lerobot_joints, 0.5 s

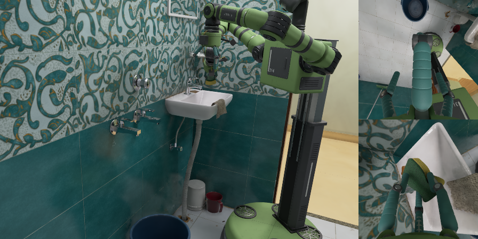R joints -24 127 7 135 93 -97 13, 259 -444 1026, -33 -64 -69, -70 65 -28, 45. L joints 114 9 -91 75 112 -98 67, 477 -9 1140, 0 0 -100, 0 -100 0, 102. Torso joints 739. Camera 1016 1140 1290, -32 -90 -30, -94 33 4
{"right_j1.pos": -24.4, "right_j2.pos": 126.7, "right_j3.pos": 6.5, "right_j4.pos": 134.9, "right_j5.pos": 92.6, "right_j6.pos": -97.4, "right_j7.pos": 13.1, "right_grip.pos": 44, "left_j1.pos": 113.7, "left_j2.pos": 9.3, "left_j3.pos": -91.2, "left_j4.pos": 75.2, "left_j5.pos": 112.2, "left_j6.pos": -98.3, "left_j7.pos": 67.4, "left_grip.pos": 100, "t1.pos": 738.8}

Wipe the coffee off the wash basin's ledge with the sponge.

{"right_j1.pos": -0.9, "right_j2.pos": 127.1, "right_j3.pos": -42.1, "right_j4.pos": 142.0, "right_j5.pos": 53.3, "right_j6.pos": -77.8, "right_j7.pos": -1.2, "right_grip.pos": 43, "left_j1.pos": 113.8, "left_j2.pos": 9.2, "left_j3.pos": -91.2, "left_j4.pos": 75.2, "left_j5.pos": 112.2, "left_j6.pos": -98.3, "left_j7.pos": 67.4, "left_grip.pos": 100, "t1.pos": 738.2}
